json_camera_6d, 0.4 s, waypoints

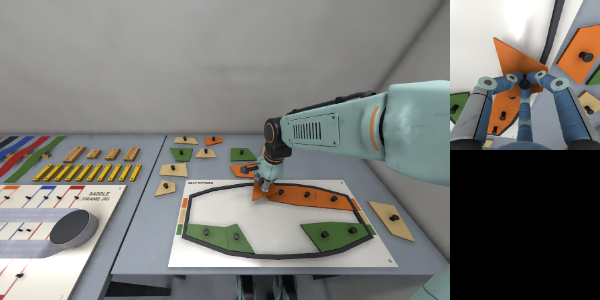R 145 126 561, -1 69 72, 25 -70 67, 9, tips 0 -12 146, 10 6 146, -12 7 146. Base. Head 0 46. Camera 562, 0 -70 -72
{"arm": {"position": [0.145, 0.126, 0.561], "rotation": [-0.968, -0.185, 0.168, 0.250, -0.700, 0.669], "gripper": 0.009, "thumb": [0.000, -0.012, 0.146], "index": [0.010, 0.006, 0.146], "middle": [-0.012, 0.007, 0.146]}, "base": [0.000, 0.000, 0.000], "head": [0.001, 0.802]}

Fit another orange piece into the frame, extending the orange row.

{"arm": {"position": [0.115, 0.150, 0.568], "rotation": [-0.906, -0.314, 0.283, 0.422, -0.649, 0.632], "gripper": 0.000, "thumb": [0.000, -0.004, 0.142], "index": [0.000, -0.001, 0.140], "middle": [-0.001, 0.001, 0.140]}, "base": [0.000, 0.000, 0.000], "head": [0.000, 0.802]}
